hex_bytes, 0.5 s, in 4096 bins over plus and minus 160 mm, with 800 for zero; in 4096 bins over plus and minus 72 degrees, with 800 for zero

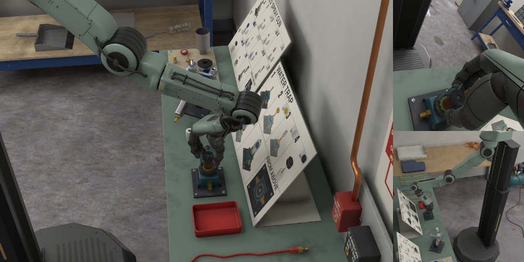R -2 1114 1201, 0 100 1, -74 0 67, 43, tips 20 24 149, 31 86 150, 8 86 150, -13 52 67. Camera 1226, -2 65 76, 100 3 0

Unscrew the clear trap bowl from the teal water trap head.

7FF7FB7FF7FE7FC8E28A67FF7AC80E8048568018008498028007F381B
